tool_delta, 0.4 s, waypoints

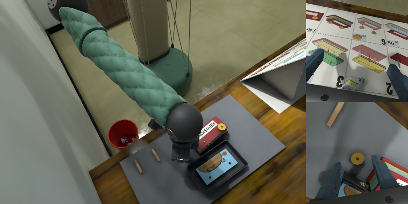R 29 601 192, 0 100 0, 19 0 98, 50. L 528 409 555, 0 100 0, 86 0 50, 110. Base. Camera 654, -9 84 54, 99 10 0

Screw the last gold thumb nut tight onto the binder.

R498500500500500500500 L500500500500500500500 B500500500
